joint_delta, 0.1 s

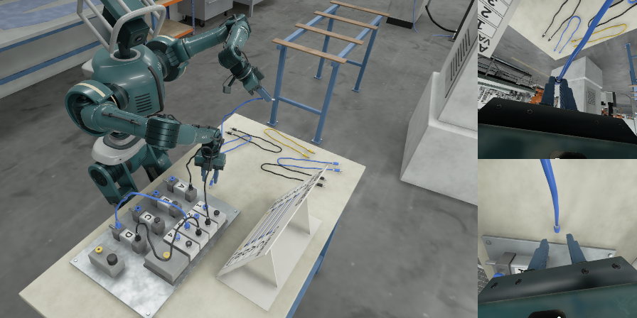R joints 103 11 -125 106 93 -58 -13, 380 -35 56, 2 -5 -100, 98 22 1, 36. L joints 118 29 -96 106 73 -102 -80, 514 148 370, 59 34 -73, -50 87 1, 11. Torso joints 451. Base. Camera 821 -922 1038, -26 70 -66, 92 40 6

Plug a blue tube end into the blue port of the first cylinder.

R497497499497498501501500 L500500500500500500500489
